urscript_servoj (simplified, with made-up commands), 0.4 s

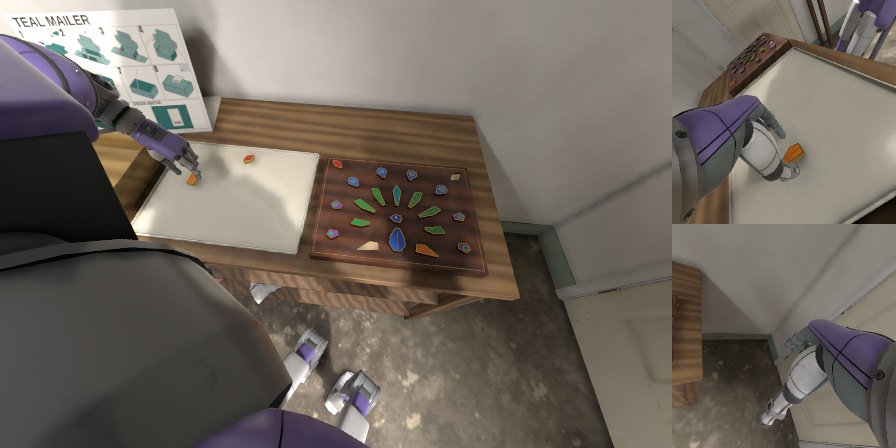R joints 120 93 -67 130 -100 85 -134, 401 -359 342, 1 0 -100, 99 -17 1, 96, tips 15 -12 123, 21 106 124, 4 106 125, -13 107 122. L joints 92 92 -119 51 162 -76 -136, 219 614 41, 0 0 -100, -41 91 0, 28, tips 15 -17 124, 15 -77 126, 7 -43 74, -10 -40 66. Torso joints 432. Base. Head 37 62. Camera 137 39 515, 38 29 -88, 61 -79 0
right: servoj([2.0907, 1.6297, -1.1718, 2.2680, -1.7413, 1.4794, -2.3413])
right: rq_move(0)
right: set_thumb([0.015, -0.012, 0.123])
right: set_index([0.021, 0.106, 0.124])
right: set_middle([0.004, 0.106, 0.125])
right: set_ring([-0.013, 0.107, 0.122])
left: servoj([1.6021, 1.6057, -2.0703, 0.8913, 2.8275, -1.3308, -2.3702])
left: rq_move(180)
left: set_thumb([0.015, -0.017, 0.124])
left: set_index([0.015, -0.077, 0.126])
left: set_middle([0.007, -0.043, 0.074])
left: set_ring([-0.010, -0.040, 0.066])
set_torso([0.432])
set_base([0.000, 0.000, 0.0000])
set_head([0.6520, 1.0784])

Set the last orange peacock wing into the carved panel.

left: servoj([1.5810, 1.5895, -2.0918, 0.8848, 2.8667, -1.3154, -2.3948])
left: rq_move(211)
left: set_thumb([0.015, -0.024, 0.124])
left: set_index([0.015, -0.066, 0.126])
left: set_ring([-0.010, -0.040, 0.065])
set_head([0.6503, 1.0771])
